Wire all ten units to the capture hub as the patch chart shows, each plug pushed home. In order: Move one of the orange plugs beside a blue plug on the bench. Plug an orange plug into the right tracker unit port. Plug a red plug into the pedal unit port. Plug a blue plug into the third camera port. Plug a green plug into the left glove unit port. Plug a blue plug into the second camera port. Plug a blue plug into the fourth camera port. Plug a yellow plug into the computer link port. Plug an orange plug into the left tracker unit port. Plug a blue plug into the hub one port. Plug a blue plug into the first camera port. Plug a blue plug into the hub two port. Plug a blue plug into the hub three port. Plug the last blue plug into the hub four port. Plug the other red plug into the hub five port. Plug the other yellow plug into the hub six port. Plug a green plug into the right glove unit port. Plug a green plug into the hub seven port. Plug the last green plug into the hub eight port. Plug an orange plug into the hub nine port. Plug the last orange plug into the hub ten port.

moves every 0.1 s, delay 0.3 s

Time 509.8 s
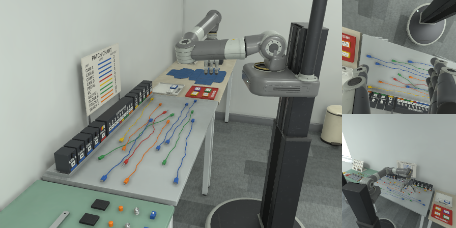C523 R560624720500600500498500400152t500408676i530590678m500590678r470590678e520583634

hold
Ri500503499r500503499
Ri500513494r500513494
Ri500520490r500520490
Ri500528483r500528483
Ri500521485r500521485
Ri500511491r500511491
Ri500505496r500505496
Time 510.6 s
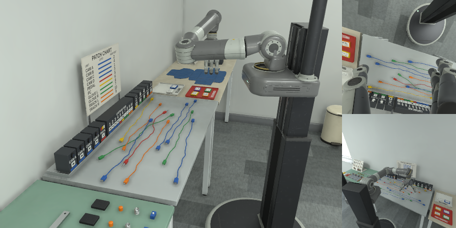C523 R560625720500600500498500400152t500408676i530611668m500590678r470611668e520583634

hold
Ri500505496r500505496
Ri500505496r500505496
R501501499
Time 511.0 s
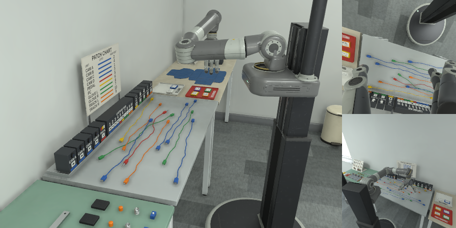C523 R560625720500600500498500400152t500407676i530620661m500590678r470620661e520583634

R503502498499500500500
R506504496498500500500i500502498r500502498
R508506495497500500500e499491501
R509507494496500500500e499489502
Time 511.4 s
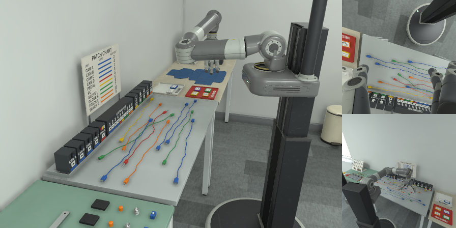C523 R561625719500600499498499400152t500407676i530623659m500590678r470623659e520583634

R511508492495500499500i500503497r500503497e500490504
R512509489495500499500e500488503
R513511487494499500500e500487503
R514512484493499500500e500486503
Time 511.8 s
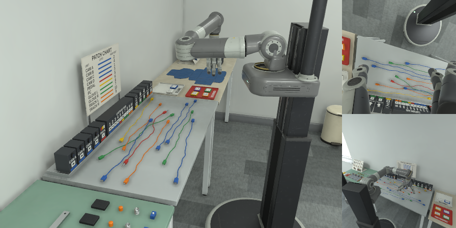C523 R565628716501600493498493400152t500407676i530622659m500590678r470622659e520579635

R514514482492499500500e500482504
R514515480491498500500e500482504
R513515477491497500500e502480505
R512516473490496500500e501478502
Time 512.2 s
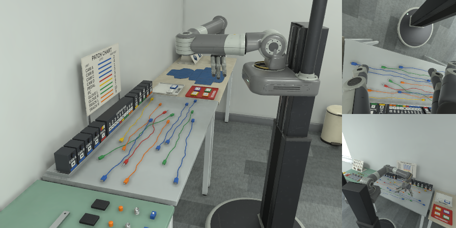C523 R571634709500599483499483401152t500407676i530622659m500590678r470622659e520572636

R512516470489495500500e502477503
R510514468488494501500e504475506
R508515465488493501500e505476505
R506513463488492502500e505474503
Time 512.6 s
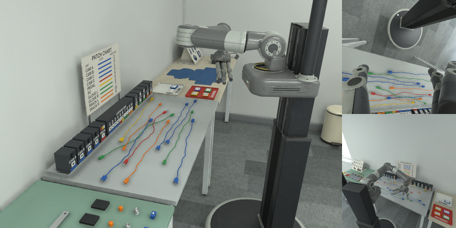C523 R577641697501595468506468405152t500407676i530622659m500590678r470622659e521562638

R504512461488491503500e507473505
R503511459487489504500e507472504
R501508458487487504500e508470502
R499506458488486505500e510470502
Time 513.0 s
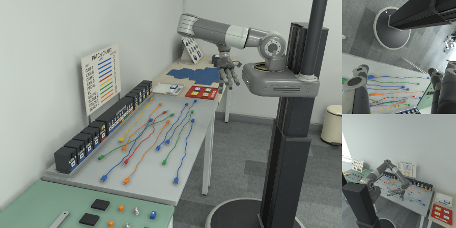C523 R580647680503587451518452414152t500407676i530622659m500590678r470622659e523550640

R498504457488485506500e511470502
R497502457489483507500e513469501
R496500458489482508500e514468501
R495498460490481509500e515470501
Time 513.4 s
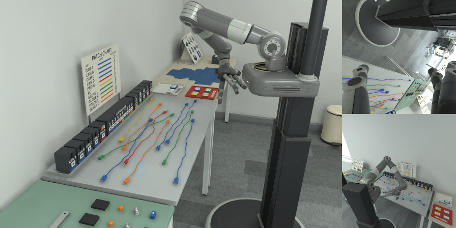C523 R580650660508577437540439431152t500407676i530622659m500590678r470622659e527537641

R495496462491480510500e516469499
R495495463492479511500e518469498
R494494466493478513500e520470498
R494494469494476514500e521470496
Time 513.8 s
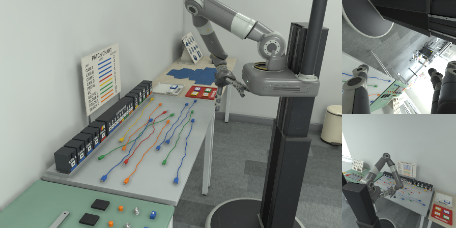C523 R579650642519568429566438457152t500407676i530622659m500590678r470622659e534523641

R499496476494468518500e519471492
R504501490495456523500e515477488
R506505504495452524500e510483485
R503508512495452523500
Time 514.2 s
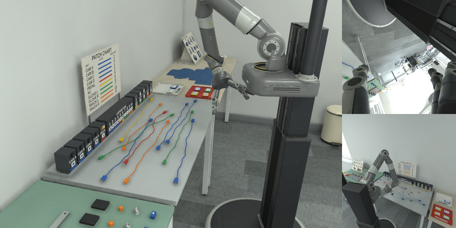C523 R578648628532567433589454496152t500407676i530622659m500590678r470622659e543510639

R498509515494452521500
R492508516494452520500
R487508515494454519500e506490483
R483507513493454517500e505491482
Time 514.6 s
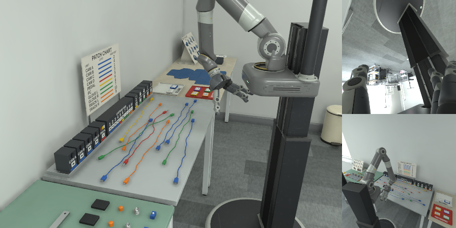C523 R579651633548577458575489565152t500407676i530622659m500590678r470622659e547504633

R479506511493455516500e507491484
R475506509494456515500
R472505506494457514500
R470503503495459513500
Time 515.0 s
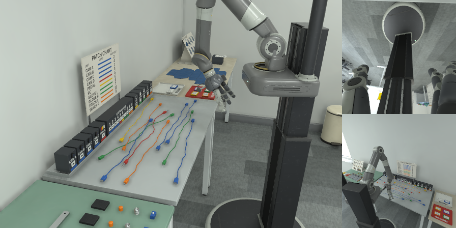C523 R571655639546587483512513598152t500407676i530622659m500590678r470622659e550499626

R469502500495460512500e508492487
R469501497496462511500e507493487
R468499494497464511500e507493490
R469498492497466510500e507493491
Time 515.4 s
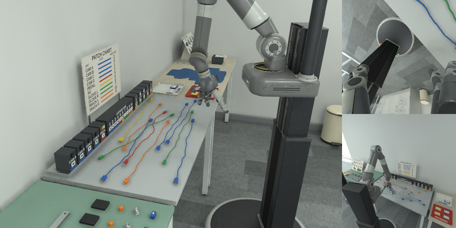C523 R557656641533594501446518582152t500407676i530622659m500590678r470622659e553496622

R471498491497469509500e507495492
R473497489498471508500
R475497488498473507500
R477496487499476507500
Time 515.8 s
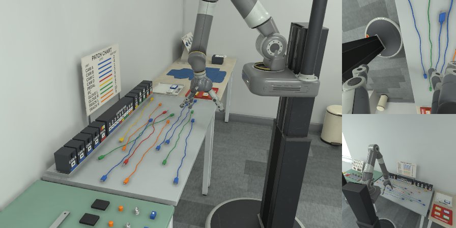C523 R543656638515598509409510541152t500407676i530622659m500590678r470622659e556493618

R480496489499479506500
R483496489499481505500
R485497490499484505500
R488497491500487504500
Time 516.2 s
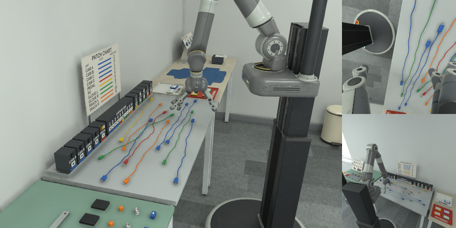C523 R532654632502599511400501503152t500407676i530622659m500590678r470622659e559491616

R491497492500490503500
R494498494500493502500
R497499497500496502500
hold
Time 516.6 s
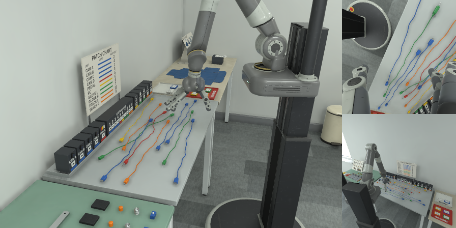C523 R527653628494599510402495482152t500407676i530622659m500590678r470622659e560490614

R500500500
hold
hold
R500509497t500506500i500503497m500494500r500503497
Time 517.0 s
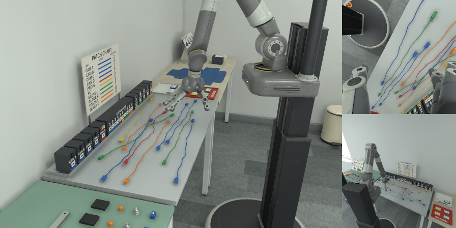C523 R526653627491599509403494478152t500407676i530622659m500590678r470622659e561490614

R501520494t500512500m500488500
R502530490t500511500m500489500
R504537487499500500500t500510499i500503497m500490499r500503497
R511542485t500508499m500489499
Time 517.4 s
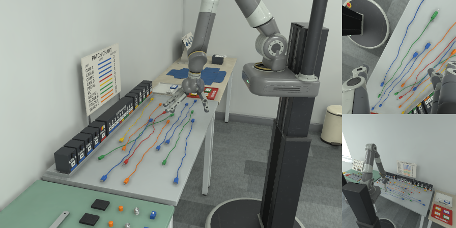C523 R526657626492599509403494478147t500413677i530622660m500583679r470622660e556493612

R518543484500499500500t500507500m500489500
R520536486t500506500m500488500e474535476
R519527489t500507500m500487500
R514518494t500507500m500488500
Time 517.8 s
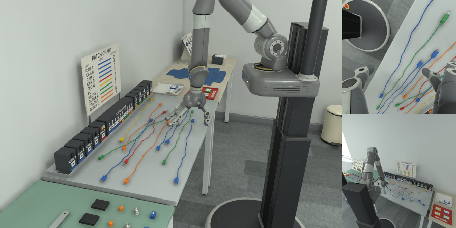C523 R531675619492599508403494478122t500425676i530621660m500569678r470621660e541509602

R508510497t500508499m500488500
R504504498t500509500m500488499
Rt500509500m500488494
R500500500t500509500m500488488
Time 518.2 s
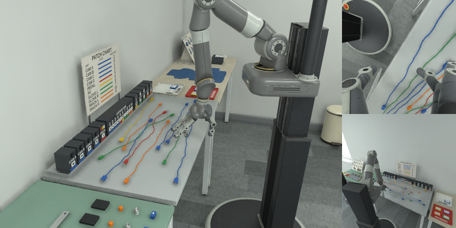C523 R537684616492599509403494478099t500432676i530621660m500555678r470621661e535518596

Rt500510500m500487484
Rt500510500m500489488
Rt500510499m500489494 B500500497
Rt500511492m500490498 B500500486
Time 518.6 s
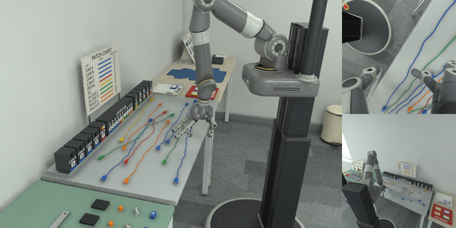C523 R537685616492599509403494478072t500442676i530621660m500537666r470621661e535518596

Rt500512487m500488499 B500500471
Rt500512484m500495500 B500500457
R500500501t500512488m500495500 B500500446
R500500501t500509493m500497500 B500500438
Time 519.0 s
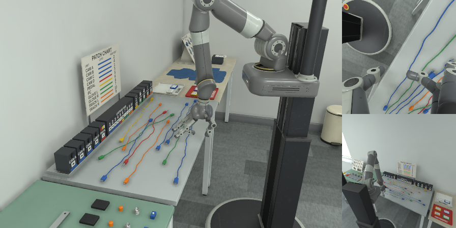C523 R537685620492599509402494482045t500456670i530621660m500524660r470621661e534518600

R500500501t500507498 B500500433
R500500501500501500500t500505500 B500500430
Rt500505501 B500500432
Rt500506500 B500500436
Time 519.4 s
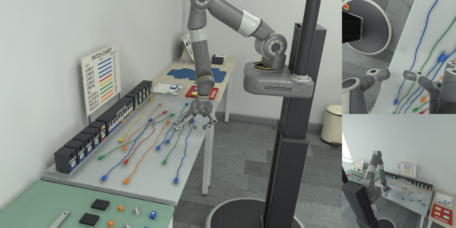C523 R540685637494599510400494500027t500469657i530621660m500519660r470621661e533518618

Rt500506500 B500500444
Rt500505500 B500500455
R500500499t500499500 B500500468
Rt500501499i500503497m500495498r500503497 B500500482
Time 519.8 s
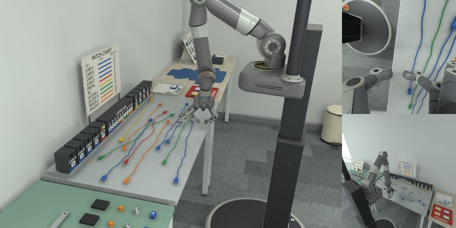C523 R546685655496599511402494521021t500475658i530621660m500519660r470621661e536518637

R500500499500499500500i500504496m500499500r500504496 B503500494
Rt500504499i500502498m500495498r500502498 B511500500
R499500500t500501500i500504496m500501500r500505496 B524500502
Rt500502501i500505496m500502501 B536500501
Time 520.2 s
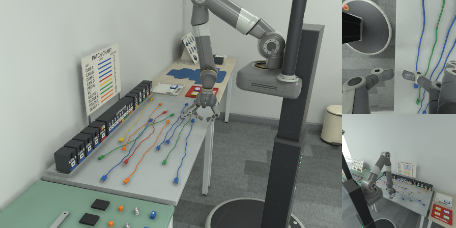C523 R549685660497599511404494527017t500476657i530620661m500516659r470620661e537518644

B547500500
B554500500
Ri500504496 B559500501
B560500501
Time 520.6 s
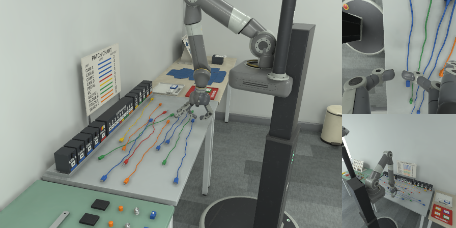C523 R535685667497599511404494526016t500478658i530621660m500517659r470623659e524518651

B558500500
Ri500504496r500502498 B553500500
B546500500
B535500500
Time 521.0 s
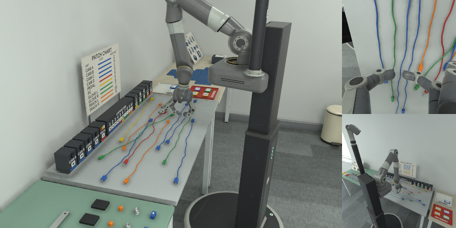C523 R512685680497599511404494526016t500479658i530622660m500518660r470623659e501518664

Rr500503497 B523500500
B510500500
hold
hold
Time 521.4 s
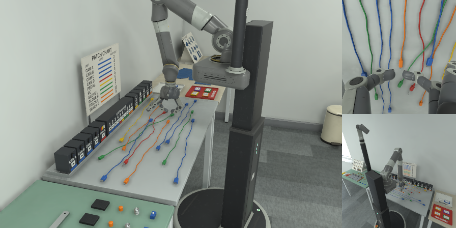C523 R498685688497599511404495526016t500479658i530622659m500518660r470622659e487518672

hold
hold
R499508498500500501500
R498515495501500502500
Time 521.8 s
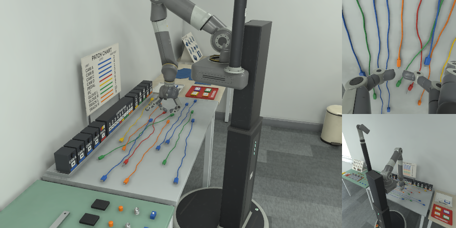C523 R498685688497599511404494526016t500479658i530622659m500518660r470622659e487518672

R497522494501500503500
R497526493501500503500
R499525496501500502500
R499522498
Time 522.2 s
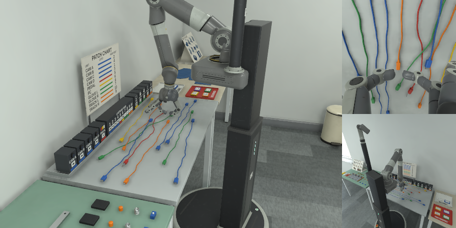C523 R497691686494599512404491526016t500479658i530622659m500518660r470622659e482526671

R500516499
R500510501
R501507501
R501505502
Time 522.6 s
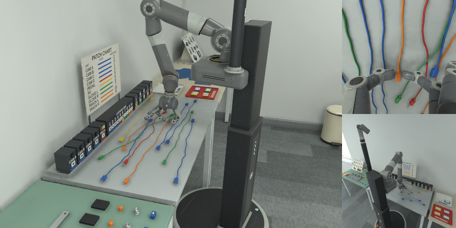C523 R496701685493599513404490526016t500479658i530622659m500518660r470622659e477537670

hold
R500501501
hold
hold
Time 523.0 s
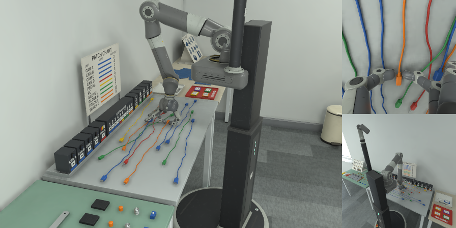C523 R497703686493599513404490526016t500479658i530622659m500518660r470622659e476539671

Rt500504500i500503497m500496500r500502498
Rt500505500m500495500
hold
Rt500504500i500503497m500495500
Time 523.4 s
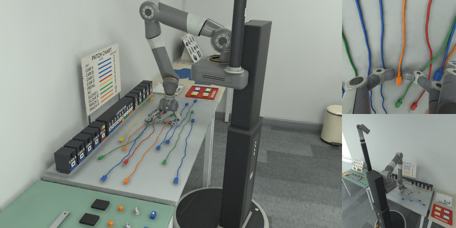C523 R497703686493599513404490526015t500480658i530622659m500517660r470622659e476539671

Rt500504500m500495500
Rt500504500m500495500
Rt500500499m500499499
Rt500503499i500502498m500496498r500501499
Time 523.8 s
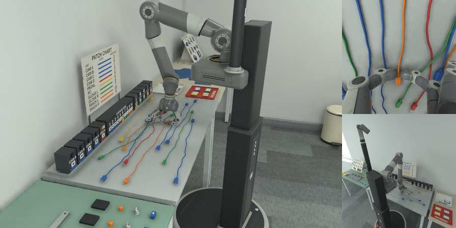C523 R497703686493599513404490526005t500484658i530621660m500512660r470621660e476539671

R499499501t500503498i500499501m500495497r500498501
R500489504i500498502r500497503
R502481510i500497502r500497502
R510484528t500503499i500495504r500497502
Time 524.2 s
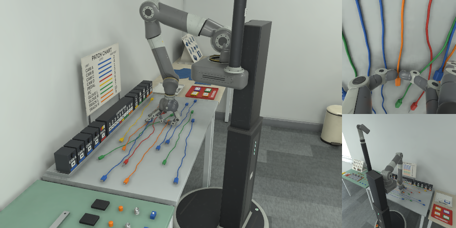C523 R497703686493599513404490526000t500485658i530619662m500509659r470619662e477539671

R519491546499501500500i500494504r500495504
R526497554i500492506m500495498r500492505
R528499553499500501500t500504498m500494497r500492505
R525499553499500501500i500494504m500493497r500494504
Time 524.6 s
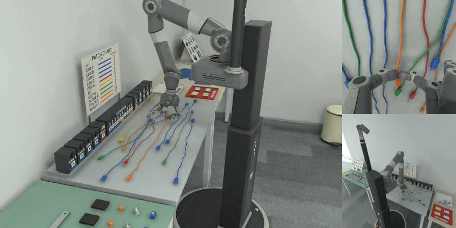C523 R501696698493599513404490527000t500486657i530614666m500509659r470614665e483532683

R519499555t500505498i500498501m500493496r500492504
R517500557499500500500r500493504
R518501557i500498501
R518500553499501500500i500496502m500492496r500495502
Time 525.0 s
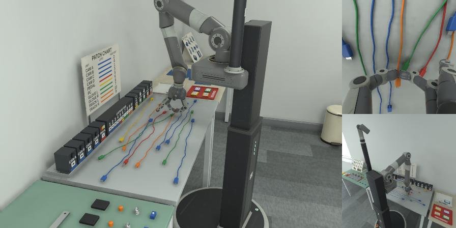C523 R511696722492599511404489527000t500486658i530607671m500508660r470605671e498531708

R516500550e552499536
R514500545499500501500i500496502e551501531
R512500539i500495502r500497501e554503528
R512500537
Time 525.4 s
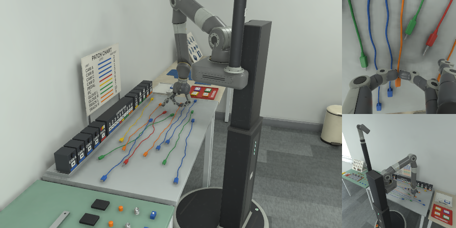C523 R518696746492599510404490527000t500486658i530604672m500509660r470597675e520530726

R512500538i500495502
R512500542499500500500i500495502e559513519
R512501544
R511507541
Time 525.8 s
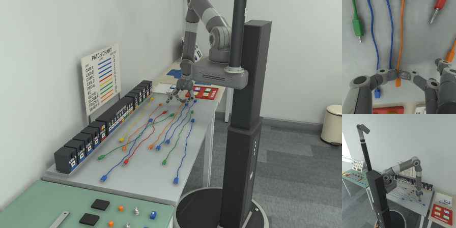C523 R524696764492599509404490527000t500486658i530598675m500508660r470595676e545532738

R510512536500500501500
R507513524
R503510512
R500505504
